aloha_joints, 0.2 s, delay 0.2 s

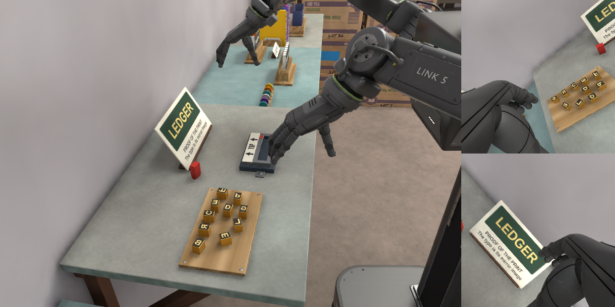R joints 122 52 -110 107 79 -68 58, 554 -209 244, 0 0 -100, 100 0 0, 81, tips 13 -10 103, 18 89 104, 3 90 105, -11 90 102, -24 88 86. L joints 150 69 -128 135 84 -72 64, 425 239 252, 0 0 -100, -100 0 0, 81, tips 13 10 103, 18 -89 104, 3 -90 105, -11 -90 102, -24 -88 86. Torso joints 710. Base. Camera 501 798 639, 7 -82 -57, -100 -5 -5
[2.610, 1.202, -2.240, 2.349, 1.458, -1.260, 1.118, 1.00, 0.013, 0.010, 0.103, 0.018, -0.089, 0.104, 0.003, -0.090, 0.105, -0.011, -0.090, 0.102, -0.024, -0.088, 0.086, 2.125, 0.903, -1.915, 1.874, 1.382, -1.195, 1.017, 1.00, 0.013, -0.010, 0.103, 0.018, 0.089, 0.104, 0.003, 0.090, 0.105, -0.011, 0.090, 0.102, -0.024, 0.088, 0.086, 0.710, 0.000, 0.000, 0.000]

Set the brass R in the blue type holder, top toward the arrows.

[2.612, 1.209, -2.240, 2.351, 1.458, -1.263, 1.114, 1.00, 0.013, 0.010, 0.103, 0.018, -0.089, 0.104, 0.003, -0.090, 0.105, -0.011, -0.090, 0.102, -0.024, -0.088, 0.086, 2.127, 0.902, -1.915, 1.877, 1.381, -1.197, 1.021, 1.00, 0.013, -0.010, 0.103, 0.018, 0.089, 0.104, 0.003, 0.090, 0.105, -0.011, 0.090, 0.102, -0.024, 0.088, 0.086, 0.710, 0.033, -0.086, 0.099]
